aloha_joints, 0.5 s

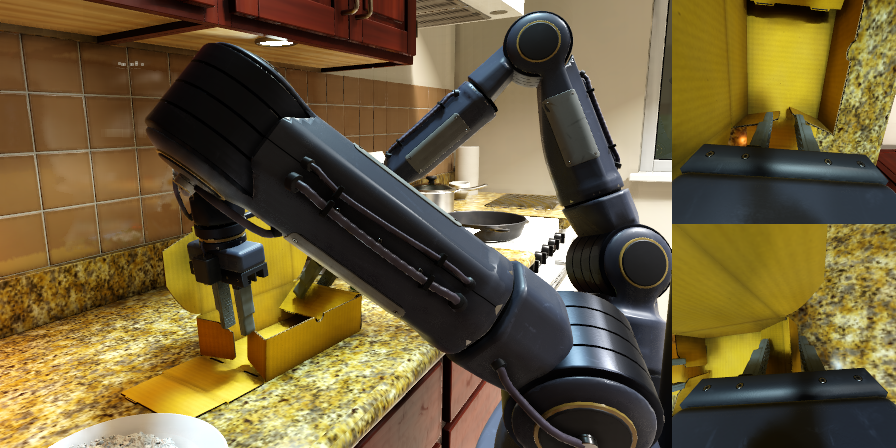R joints -36 29 -22 110 -26 16 46, 526 -79 57, 53 17 -83, -8 -96 -25, 42. L joints 18 43 49 85 -44 75 -56, 511 122 68, 0 -13 -99, -100 10 -1, 31. Torso joints 499. Base. Camera 5 635 341, 54 -82 -19, -84 -54 -2
[0.312, 0.749, 0.851, 1.483, -0.765, 1.314, -0.977, 0.28, -0.625, 0.499, -0.378, 1.926, -0.458, 0.271, 0.801, 0.38, 0.499, 0.000, 0.000, 0.000]

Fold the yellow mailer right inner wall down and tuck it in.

[0.315, 0.758, 0.842, 1.487, -0.773, 1.310, -0.977, 0.31, -0.969, 0.650, -0.709, 1.939, -0.605, 0.253, 1.018, 0.37, 0.498, 0.000, 0.000, 0.000]
